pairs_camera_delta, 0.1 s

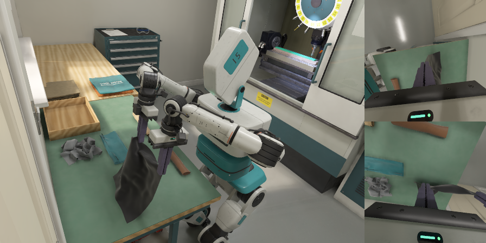R -175 73 1034, -21 88 44, 54 47 -70, 3. L -75 177 894, -21 87 44, -84 7 -54, 3. Base. Camera 837, 8 -85 -51

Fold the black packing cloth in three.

R: position x=+22 y=-36 z=+6 rotation rx=+0.2 ry=+1.5 rz=+0.4 grip=+2 | L: position x=+22 y=-34 z=+6 rotation rx=+0.2 ry=+0.2 rz=-0.3 grip=-1 | base forward=+0 left=+0 turn_left=+0.0
